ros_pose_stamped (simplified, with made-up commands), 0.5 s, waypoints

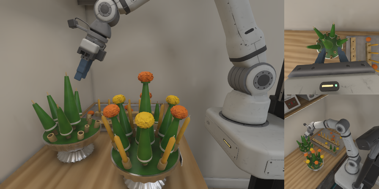R 673 53 1087, 46 6 -89, 11 -99 -1, 40. Base. Camera 441 547 1156, 3 -96 -26, -100 -4 0
pose: {position: {x: 0.6728, y: 0.0529, z: 1.0875}, orientation: {x: -0.970, y: -0.052, z: -0.236, w: 0.017}}
gripper: {position: 0.0402}
base: {forward: 0.0000, left: 0.0000, turn_left: 0.000}

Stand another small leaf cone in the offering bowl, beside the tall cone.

pose: {position: {x: 0.5341, y: -0.0596, z: 1.0356}, orientation: {x: -0.993, y: -0.031, z: -0.116, w: 0.006}}
